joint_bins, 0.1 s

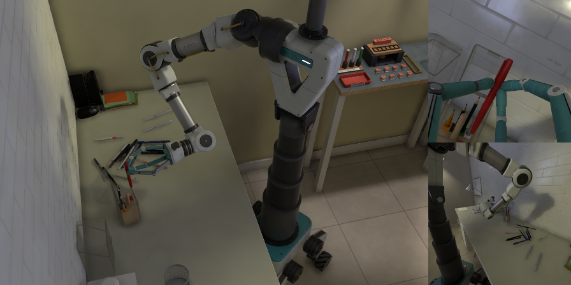R joints 43 58 -114 109 -48 -101 -133, 496 -357 233, 91 -41 -4, -41 -91 -6, 7, tips 0 -15 199, 7 5 198, -3 5 199. Torso joints 498. Base. Camera 1171 600 1554, -53 -44 -72, -65 76 0

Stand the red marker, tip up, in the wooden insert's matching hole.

127 127 128 125 128 129 129 0 128 128 128 128 128 128 128 128 128 128 128 128 128
